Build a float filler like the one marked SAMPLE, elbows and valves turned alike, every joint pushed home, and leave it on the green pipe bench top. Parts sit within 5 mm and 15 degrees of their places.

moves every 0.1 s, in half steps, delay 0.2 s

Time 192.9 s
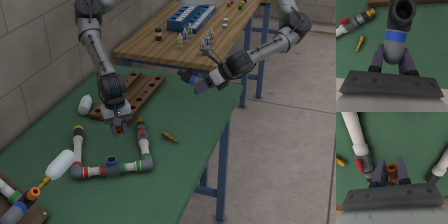C533 R449710547505600495407503464023e420626615 L518694594424563519539519590034e615654638

R612474552493492489500e496490501 L496512539582468480500
R610476551495492490500 L496510539581468481500
R612476550495492490500 L494508538581468481500e494512506
R613476546496492492500 L495508536581466481500e497514510
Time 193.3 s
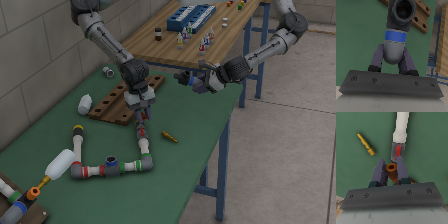C533 R471704558513599490409508459023e416623618 L517696602426556537516461591034e612655638

R613478546496494492500 L495508536579468481500e500518515
R613480546496494492500 L496508534579468483500e503524518
R611482547494494492500 L496508532576470484500e507522519
R605484546496494492500 L496506526561476486500
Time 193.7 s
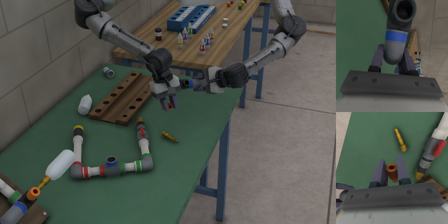C533 R494699568519597488412511454023e420623614 L516698609422541548490417555034e611658640

R593488546497494495500 L497504518543482490500
R559496546497496495500 L498500508522490496500
R529502543
R502504534 L498500499500500500500
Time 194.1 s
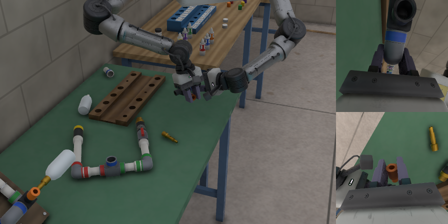C533 R515696577524596486415514450023e428627608 L515699614417529548476404516034e612662643

R493504523
hold
R497502503
hold
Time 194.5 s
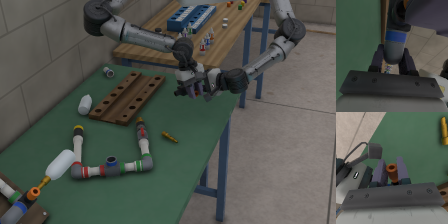C533 R516697584525596485415514450023e428628609 L515699614417529548476404515034e612662644

hold
R499502504500498500500
R495504509
R493506517
R490506520
R490506520
